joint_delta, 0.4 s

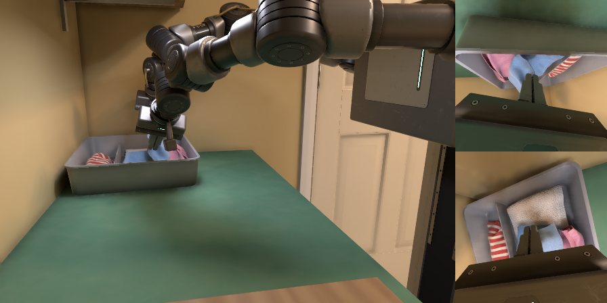R joints 107 21 -132 61 -73 6 37, 690 -413 120, 19 -40 -90, -98 -6 -18, 2. L joints 95 -8 -115 56 -22 14 81, 671 -188 115, 26 -68 -68, 96 11 25, 2. Torso joints 636. Base. Camera 617 674 301, -16 -96 -24, -99 16 0

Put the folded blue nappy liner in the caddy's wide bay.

R463477494400538537451499 L467477491408527528466498 B500500500
